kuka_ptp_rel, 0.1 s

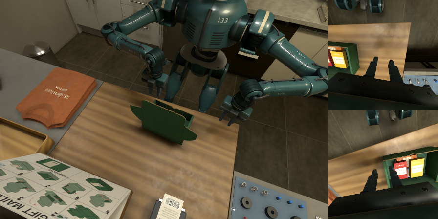R joints 74 35 -75 113 79 -99 73, 405 -108 936, 3 2 -100, -4 100 1, 32. L joints 84 63 -86 120 86 -87 49, 399 248 941, 5 -5 -100, 14 99 -4, 30. Torso joints 385. Base. Camera 872 135 1594, -51 -20 -84, -44 90 5

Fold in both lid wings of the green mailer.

R: PTP_REL {A1 -0.66, A2 3.50, A3 0.74, A4 -1.44, A5 -1.44, A6 3.14, A7 -7.51}
R: GRIP(29.3)
L: PTP_REL {A1 -0.77, A2 -0.13, A3 1.27, A4 -1.95, A5 1.09, A6 3.47, A7 -9.46}
